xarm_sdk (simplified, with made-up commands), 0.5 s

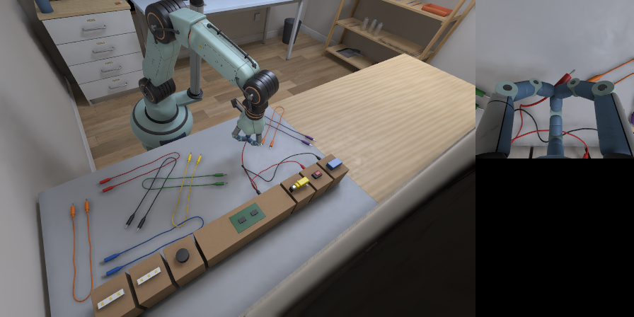R 455 166 63, -18 6 -98, 35 94 -1, 1, tips 0 -9 133, 7 4 130, -7 6 134. Base. Camera 885 -189 636, -50 38 -78, 54 84 6
arm.set_servo_cartesian([454.6, 166.5, 63.3, -179.2, -11.1, 159.4])
arm.set_gripper_position(7)
arm.move_thumb(0.0, -8.8, 132.9)
arm.move_index(7.0, 3.5, 129.7)
arm.move_middle(-6.6, 6.2, 133.5)
base.move(0.0, 0.0, 0.0)

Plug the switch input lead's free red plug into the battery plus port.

arm.set_servo_cartesian([494.0, 214.0, 63.8, -184.5, -0.7, 117.9])
arm.set_gripper_position(0)
arm.move_thumb(0.0, -0.8, 127.9)
arm.move_index(2.2, 0.7, 126.5)
arm.move_middle(3.4, -1.8, 125.5)
base.move(-0.1, -0.1, 0.0)
